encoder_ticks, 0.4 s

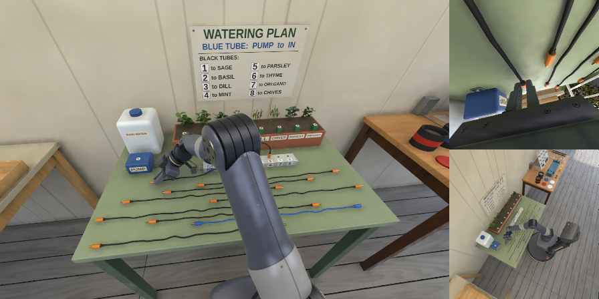R joints -24 50 71 53 59 76, 519 375 31, -12 70 -71, -99 -16 0, 12. Torso joints 375. Base. Head -6 41. Camera 25 146 609, 75 -8 -66, -10 -100 0
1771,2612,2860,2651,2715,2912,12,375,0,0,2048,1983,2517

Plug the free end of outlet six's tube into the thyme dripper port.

1776,2553,2752,2441,2875,3037,0,375,0,0,2048,1984,2517
